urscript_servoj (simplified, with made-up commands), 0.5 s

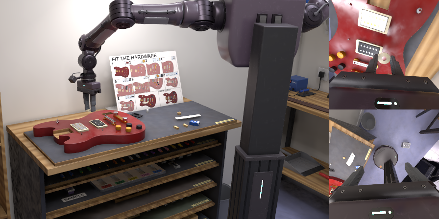R joints 157 53 -120 140 -78 44 -157, 305 -190 439, 0 1 -100, -51 -86 -1, 110. L joints 61 93 -95 74 -62 12 18, 266 642 118, -7 -5 -100, 81 58 -9, 32. Torso joints 914. Base. Camera -1466 696 714, 92 -21 -32, -20 -98 5
right: servoj([2.7444, 0.9266, -2.1006, 2.4506, -1.3551, 0.7663, -2.7473])
right: rq_move(0)
left: servoj([1.0603, 1.6208, -1.6633, 1.2837, -1.0773, 0.2073, 0.3225])
left: rq_move(181)
set_torso([0.914])
set_base([0.000, 0.000, 0.0000])

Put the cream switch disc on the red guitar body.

right: servoj([2.7437, 0.9279, -2.1031, 2.4500, -1.3560, 0.7642, -2.7503])
left: servoj([1.1222, 1.3858, -1.9033, 0.6523, -0.9783, 0.5341, 0.5115])
left: rq_move(194)
